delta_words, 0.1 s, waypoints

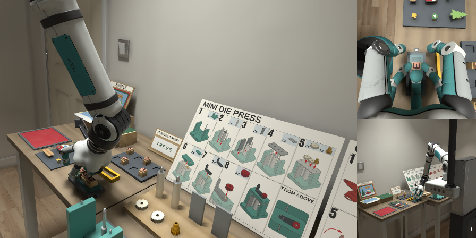R -251 383 598, -46 79 40, 88 48 5, 42, tips 0 -49 146, 47 -15 147, 11 14 149, 12 -17 93, -17 -6 149. Base. Camera 425, 3 30 95, 99 -11 0

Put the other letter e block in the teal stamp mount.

R right 2 down 2 near 2 tipaway 0 close 15t500500500i500500500m486488490r500500500l516510490 B500500500
